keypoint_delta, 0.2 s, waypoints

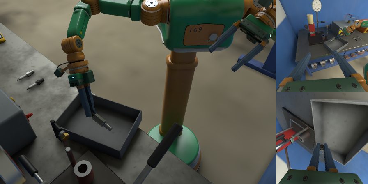R -161 648 516, 22 77 -60, 42 48 77, 13. L 246 444 554, -75 50 -44, -55 -9 83, 80. Camera 756, 0 73 69, 100 0 0

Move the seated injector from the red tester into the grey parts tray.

R493518505517513520511495500 L500500500500500500501500500
